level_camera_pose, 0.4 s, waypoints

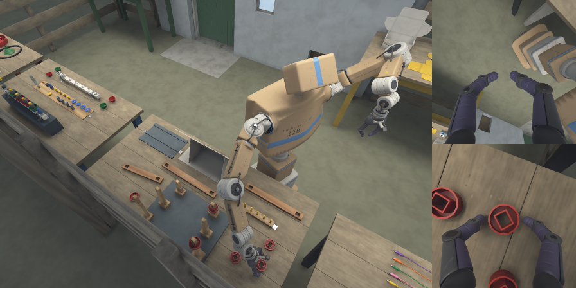R 170 1333 273, 40 91 -13, -30 0 -95, 69, tips 0 -43 146, 0 43 146. L 742 996 817, 5 100 0, -100 5 -4, 20, tips 0 19 146, 0 -18 147. Base. Camera 2200, -3 79 61, 100 4 0
R542833318540591487470500405069t500500500i500500500 L686749454505600500400505496020t500500500i500500500 B500500500

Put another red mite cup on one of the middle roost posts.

R543833318541591488470501405062t500506500i500494500 L685749454505600500400505496021
